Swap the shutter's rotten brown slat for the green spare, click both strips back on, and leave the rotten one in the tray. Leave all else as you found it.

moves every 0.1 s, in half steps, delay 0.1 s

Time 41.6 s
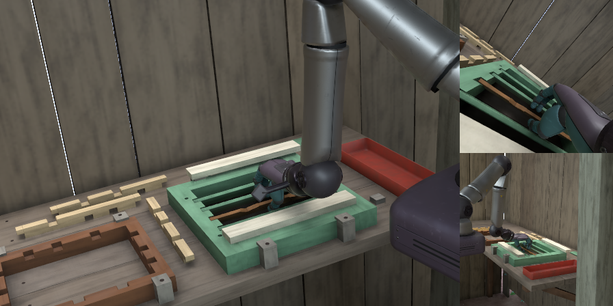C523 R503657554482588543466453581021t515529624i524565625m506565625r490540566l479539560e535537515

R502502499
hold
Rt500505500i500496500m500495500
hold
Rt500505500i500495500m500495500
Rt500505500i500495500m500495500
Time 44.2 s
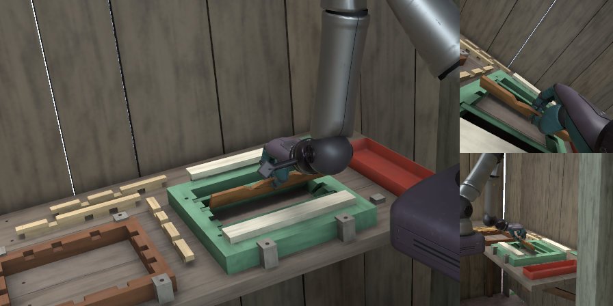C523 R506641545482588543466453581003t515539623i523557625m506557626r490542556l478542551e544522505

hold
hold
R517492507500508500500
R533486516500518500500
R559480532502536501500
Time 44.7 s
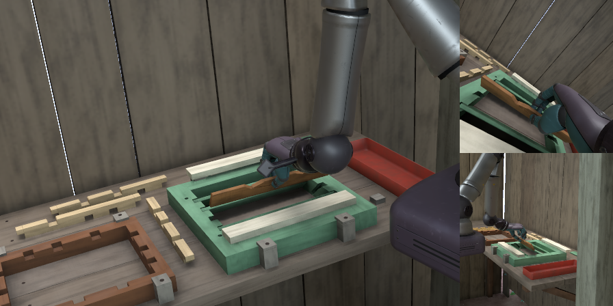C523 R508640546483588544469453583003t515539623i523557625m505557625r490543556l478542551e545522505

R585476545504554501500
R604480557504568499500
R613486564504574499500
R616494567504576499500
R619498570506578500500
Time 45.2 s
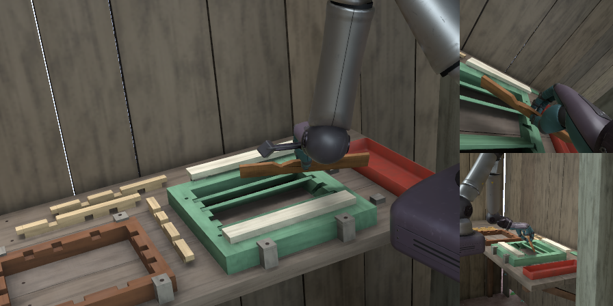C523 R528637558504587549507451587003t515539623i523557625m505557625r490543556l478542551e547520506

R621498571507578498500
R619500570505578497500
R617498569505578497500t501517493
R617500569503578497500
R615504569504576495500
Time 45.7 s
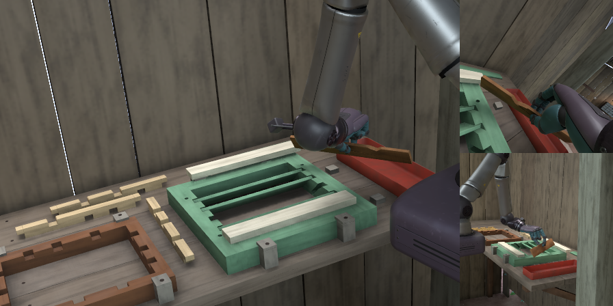C523 R551637571529585544547448571003t514539623i523557625m505557625r490543556l478542551e548523512

R612512568504572495500
R602524563503566497500
R590532555503558497500
R569536541502544499500
R547534526501528498500
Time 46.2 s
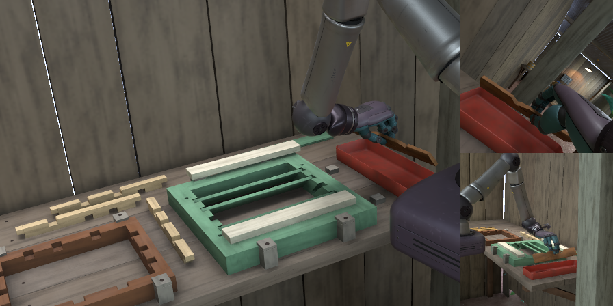C523 R573641584549583526573445540003t514539623i523557625m505557625r490543556l478542551e550532525

R525526514501514498500
R511516505
R504508499
hold
R501500498
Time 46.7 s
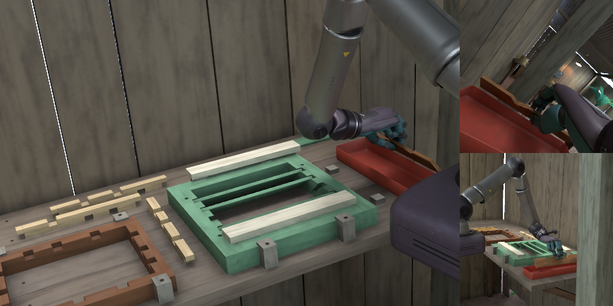C523 R577645587552583521576444533003t514539623i523557625m505557625r490543556l478542551e550539531

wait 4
R501500498
hold
hold
R501508496
R502516494
R500532492
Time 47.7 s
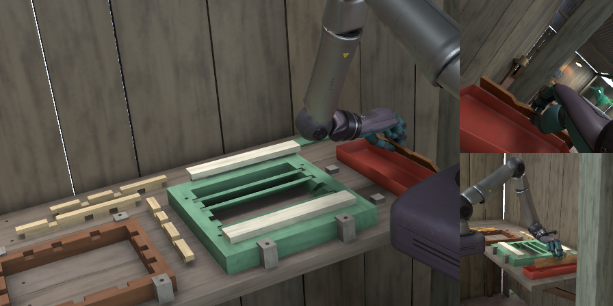C523 R577647586552583522576444533003t514539623i523557625m505557625r490543556l478542551e550540532

R500542492
R500548494
R501544496
R502534499t501516494m500488493
R502522499t501512496i499492497m500491495
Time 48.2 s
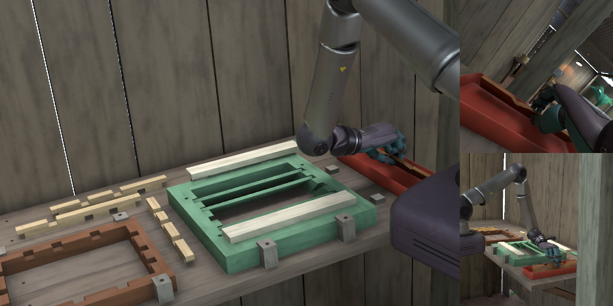C523 R577655585552583522576444533003t514539623i523557625m506557625r490543556l478542551e547547535

Rt500504499i500497499m500497499
Rt500499500i500501500m499501500
Rt500497500i500504500m499504500
Rt500496500i500505500m500505500
Rt501493500i500507500m500507500r500498503l500498504
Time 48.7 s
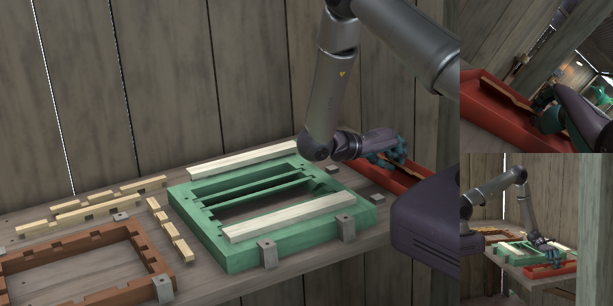C523 R577657585552583522576444533010t514535624i523560625m505560625r490543556l478542551e547548535

Ri500505500m501505500r500499503l500499503
Rr500498506l501498506
Rt500498500i500502500m501502500r500499503l501499503
R499498498501500504500t500498500
R495496496498500506500r500500502l500500502
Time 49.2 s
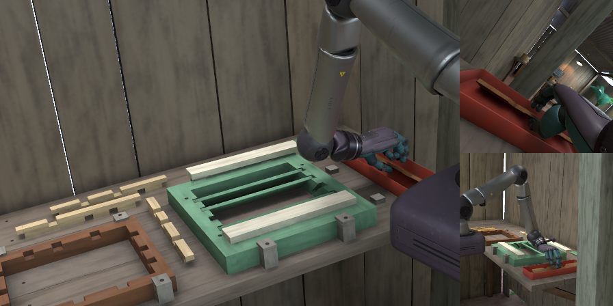C523 R577657585551583522576444533023t515528624i523566625m506566625r490541562l478539556e547548535

R491492495497500512500
R492484493494500515500t500499500i500501500m500501500r500500502
R493466494492500521500r500500502l501500502
R495446494491500522500t500494500i500506500m500506500
R497422497492500521500t500491500i500508500m500508500
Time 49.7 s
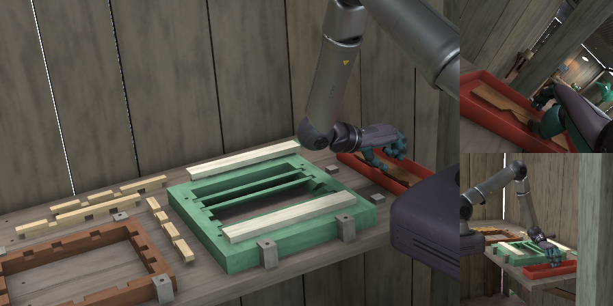C523 R575654584543588519581453535025t515527624i523567625m506567625r490541565l479539559e550543534

R495408496494500515500t500494500i500506500m500505500r500499501
R491412495495500511500t500486500i500514500m500514500
R491426495
R493454496
R499476498499500502500
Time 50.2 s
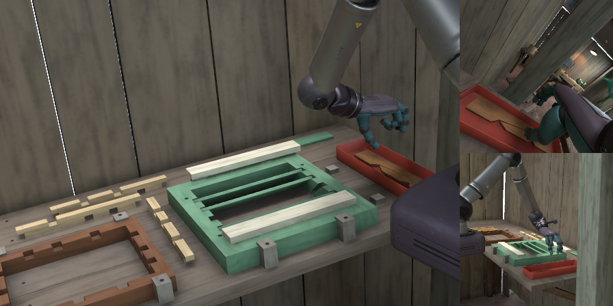C523 R572637583535593515585462537060t514510624i523584625m506585626r490540566l479539560e561526525

hold
hold
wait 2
Rt500497501i499504501m499495498
Rt501491501i497510501m498481490
Rt501485500i494516499m499463470
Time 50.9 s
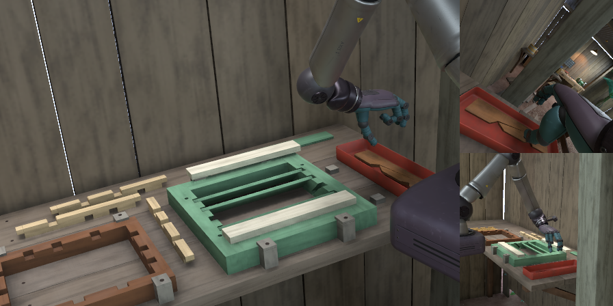C523 R572636583534593515585463537064t515507625i523588626m506582624r490540566l479539560e561525524

Rt500484499i493515498m501466456
Rt500488498i495510498m502480462
hold
Rm500499493
hold
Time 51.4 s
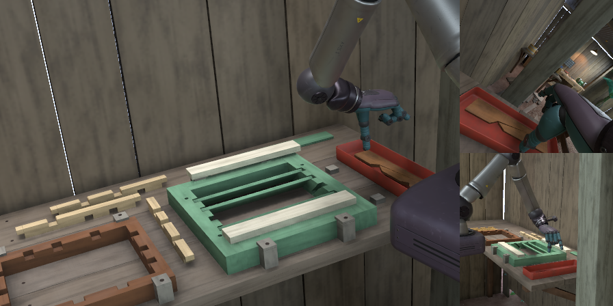C523 R572636583534593515585463537071t515488623i515605624m506543576r490540566l479539560e561525524

R500500500t500505501i500495501
R494502507501494502500t500512501i500488501
R484504518502484507500t500514501i500488501
R468510539505466512500t500512498i500492499
R452514557506450516500t500510492i500491489
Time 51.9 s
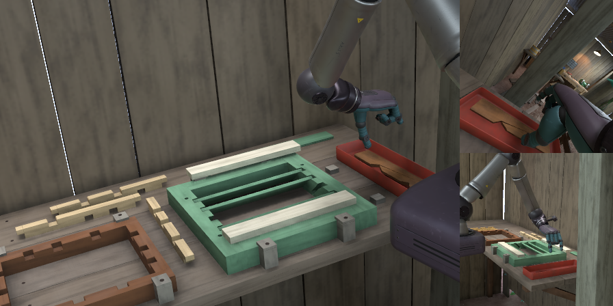C523 R570637586530593518583465543050t515502624i515591626m506543575r490540566l479539560e562525524

R440516570507438521500i500495494
R434514577505432524500i500496492
R433510580504430528500t500502497i500500499
R430506584502428528500t500506499i500495499m500500498r500500499l500500499
R431502586500428529500t500502498i500499499m500500499r500500501l500500501
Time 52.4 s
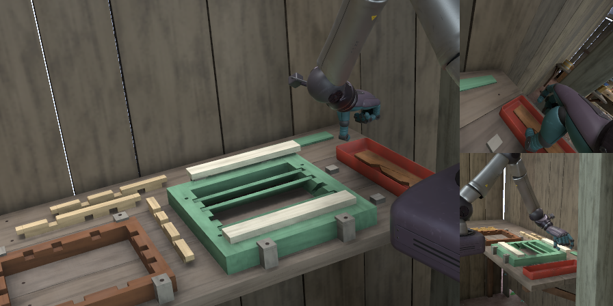C523 R555640603503596529560475576038t516511616i515583617m506543574r490540566l479539559e565524525

R429500586496426528500t500506499i500494499m500500499r500500499l500500499
R431498586492428527500t500510498i501490498m500500497r500500497l500500497
R431498586491428524500t501514497i502486497r500500497l501500497
R431498588489428524500i501490498m500500497r500500497l501501497
R430500590487428523500t499490500i498511500m500500503r500500502l500500502
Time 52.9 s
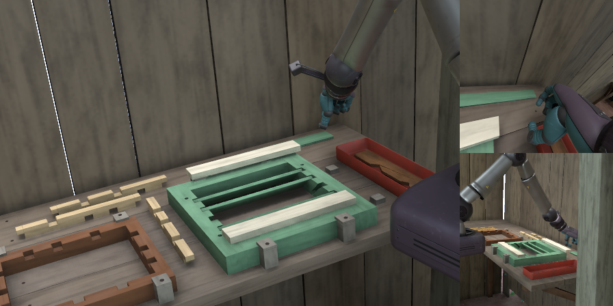C523 R540640618476595520523486596018t516523613i517570614m506544571r490540563l479539557e572526530

R432512591485430523500t499486501i498514500r500500502l500500502
R435526587484434520500
R444546579485440516500t499495500r500500502l500500502
R451560569488448513500l500500501
R463562550491462510500
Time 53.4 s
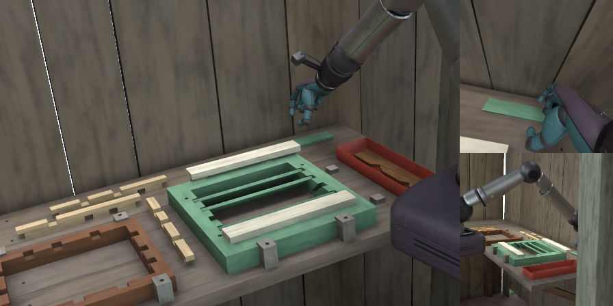C523 R526645635460591493477498597037t515511613i515582614m506544574r490540566l479539559e584544546

R476554533494474507500
R487536515496486505500t501500500
R494522507
hold
hold
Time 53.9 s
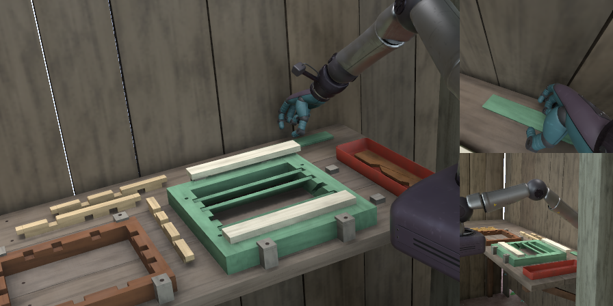C523 R522655640458589482462501593037t515511613i515582614m506544574r490540566l479539559e583563554

R501500498
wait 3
R499508498t500502496i500498496
R498518499t500503500i500497500r500500499
R496536499t500501497i500499497r500501500
R494546500t500502500i500498500r500500499
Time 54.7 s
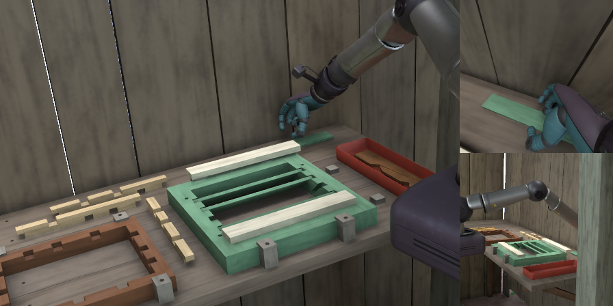C523 R521657641458589483462500593034t515513612i515580613m506544574r490540566l479539559e583566555

R494546498t500504499i501496499m500500497r500500497l500500498
R496538499t500500498i500501499m500500501r500500501l501500500
R500526500t500499498i500502499m500500501r500500501l500500501
R501516498
R501508498
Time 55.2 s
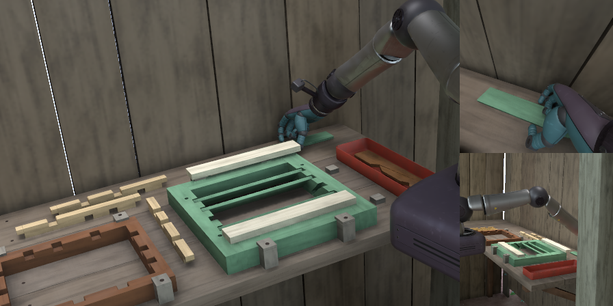C523 R520665641458589482462501593032t515515609i515580611m506543574r490540566l479539559e582572556

hold
hold
Rt501504498i501495498
Rt501505497
Rt501505498
Rt500505499i500496499
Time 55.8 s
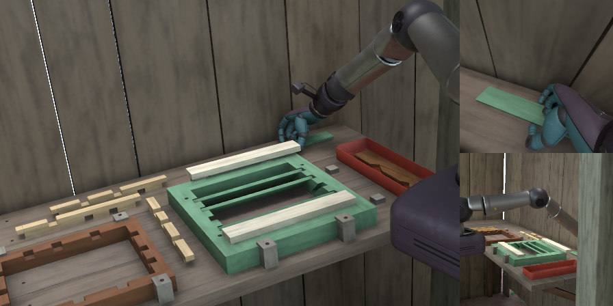C523 R520666641458589483463500593027t516518607i516576608m506544574r490540566l478539560e582572556

Rt500504500i500499499
hold
Rt500499500i500498499
Rt500502499i501495499m500500497r500500498l501500498
Rr500500497
R501498496m500500497r500500497l501500497
R501494496i500496499m500500497r500500497
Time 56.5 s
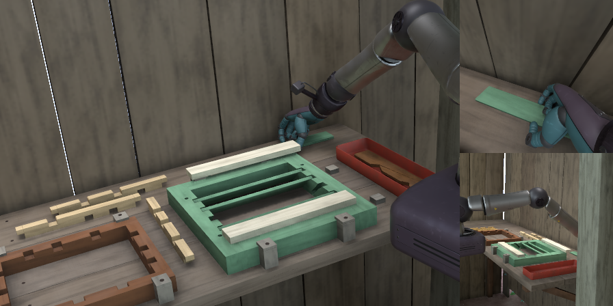C523 R520666641458589483463500593024t516519606i517574607m506544572r490540564l479539558e582572556

R501486496t500504499m500500497r500500497l500500497e492490498
R501476498t500502499i500497499m500500497r500500497
R501460498m500500497r500501498l500501498
R501450498
R501448498i500498500m501500500
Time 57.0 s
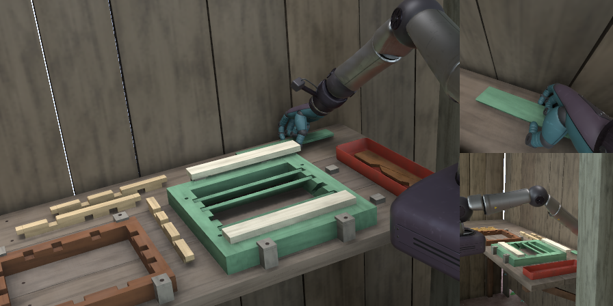C523 R520663641458589483463500593024t516520606i516574608m506544568r490540560l479540555e582570556

R501458498m500500501
R501472498
R499484498
Rt500503500i501496499
Ri501495499
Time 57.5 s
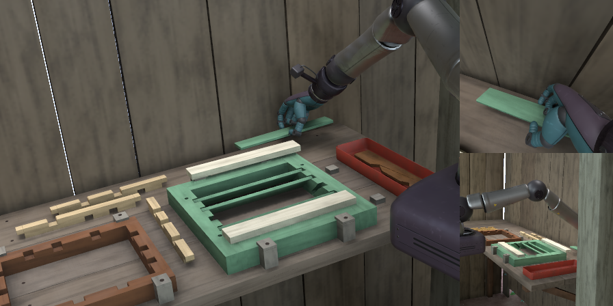C523 R520655641458589483462500593024t516520606i516574608m506544568r490541560l479540554e582564555

Rt500504499m500500499
Ri500495498m500500498r499501499l500500499
Rm500501498r499501498l500501498
Rm500501498
R502490499
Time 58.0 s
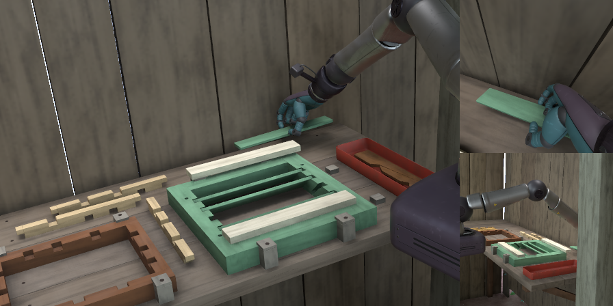C523 R520655641458589483462500593024t516520607i516574608m506544566r490542559l478541553e581564555

R502478499
R500458492
R499438483498500499500
R495428459493500496500
R490434426487500494500
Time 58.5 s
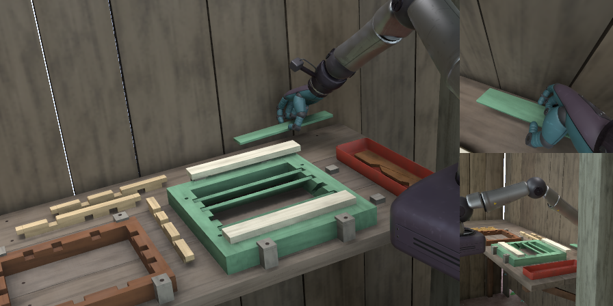C523 R520648639458589482463501593025t516520607i516574608m506545565r490542558l478541552e581557552

R485448394479502492500
R484466370476502489500
R481480357472502488500
R479492350470500487500
R479498348470500487500
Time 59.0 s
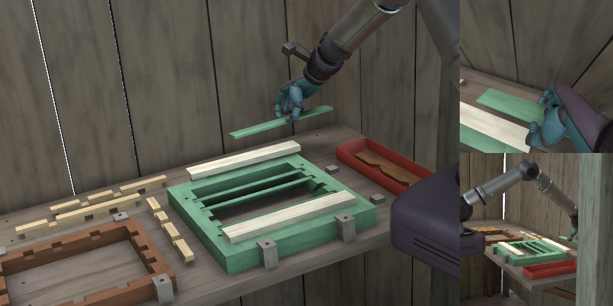C523 R517640616464588470464517592025t516520607i516574608m506545565r490542558l478541552e577537541

R479500348470500487500
R479500348470502487500
R481500351470502487500
R481500351470502487500
R482500353470500489500
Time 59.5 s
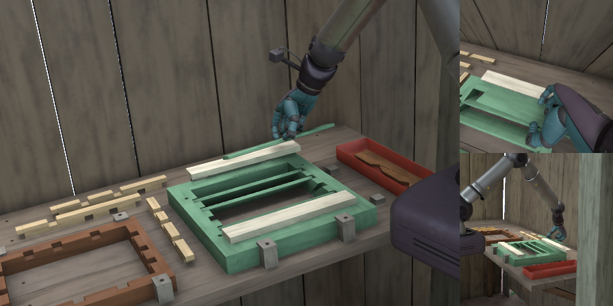C523 R513640588470584454468536587025t516520607i516574608m506545565r490542558l478541552e571527531

R482504355472500490500
R482512361472500490500i501495499
R484522370474500490500e464488465
R483532385478500491500t500503499i501496499m500500501e465498477
R487536409481500493500r500500501l501499501
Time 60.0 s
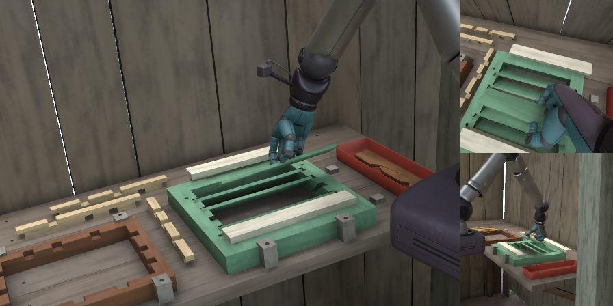C523 R510641558476575438472555578025t516520607i517574608m506545565r490542558l478541552e565520521

R489536438487500494500m500499502r500500502
R493528467491500495500l501499502
R495518488
R498508499
R501504502
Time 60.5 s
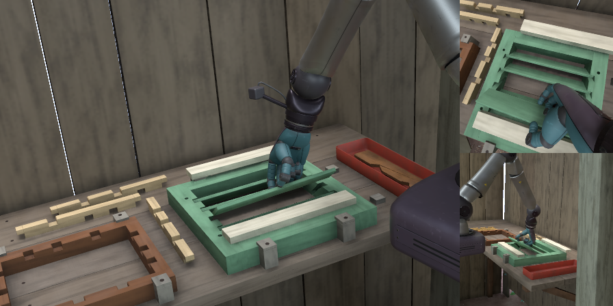C523 R507648544479570431475564573024t516520607i517574608m506544567r490542560l479540554e560522520

R501502502
hold
hold
hold
R501504502
R501508504501502502500
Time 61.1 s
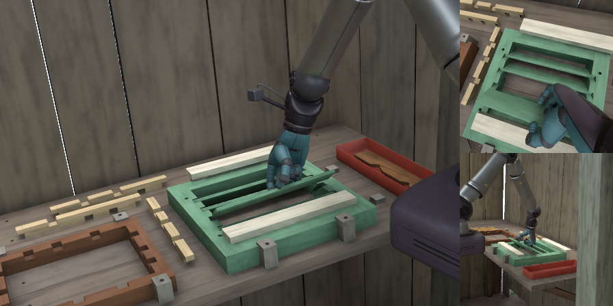C523 R507649545479569431475564572024t516520607i517574608m506544567r490542560l479540554e559523521

R500516508
R497516510503502503500
R494514507504500501500
R493510504506498502500
R493508502507498504500
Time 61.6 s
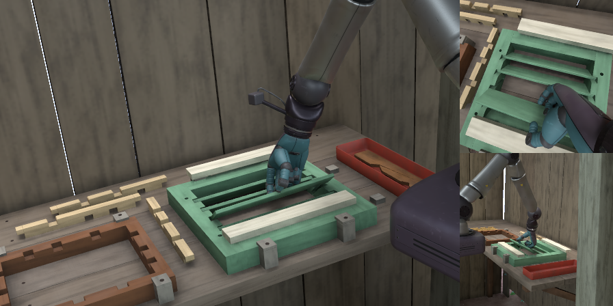C523 R506652547477570432475563574024t516520607i517574608m506544567r490542560l479540554e559525523

R495506503508496509500
R498508506514496510500
R500510506518496511500
R500510506519496512500
R502508507518498509500
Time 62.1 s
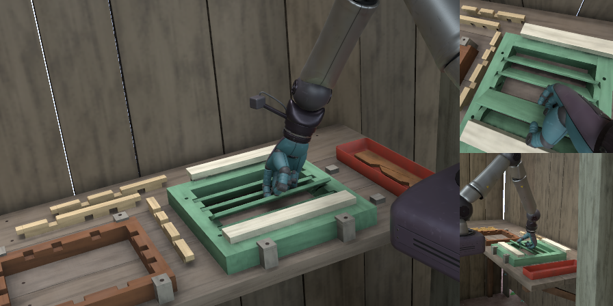C523 R505654548475575438469554578024t516520606i517574608m506544567r490542560l479540554e563526527

hold
hold
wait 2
R502500499t500502499i500497499m500500501
Rt500501500i500499500
Rt500499500i500501500m500500499
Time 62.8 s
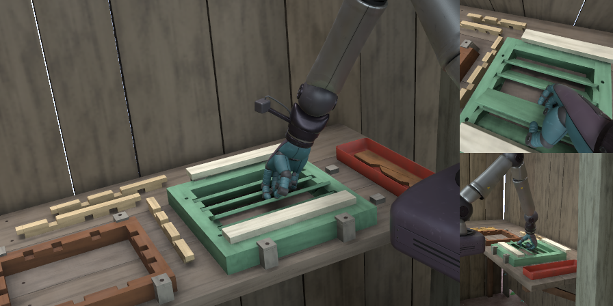C523 R505655549473577443467548581024t517520606i517574608m506544567r490542560l479540554e566527528

Rt498497500i500503500m500500499
Rt499496501i500505500
hold
Rt501498500
hold
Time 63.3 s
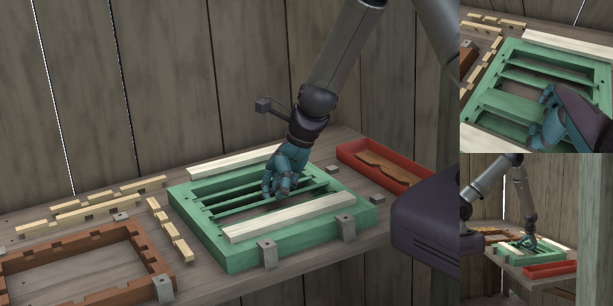C523 R505655549473578443467548581030t516516607i517577609m506544567r490542560l479540554e566527528

R500498500501500502500i499502500
R499496502509500505500i499503500
R501494502520500510500
R502490501537500515500
R504488499550500521500m500500501r500500501l500500501
R504482501560500524500i500499499m500500504r500500502l500500502
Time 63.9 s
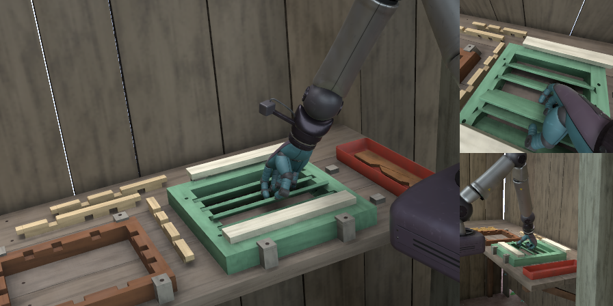C523 R505655549467584457464531588031t516516607i516580609m506544567r490542560l479540555e578529534

R501480504561500526500i500498499m500500506l500500503
R495482511555500526500m500500505r500500502l500500502
R489494516546500522500m500500503r500500502l500500502
R488504521531500515500t499500500m500500502r500500502
R489514524520500510500r500500502
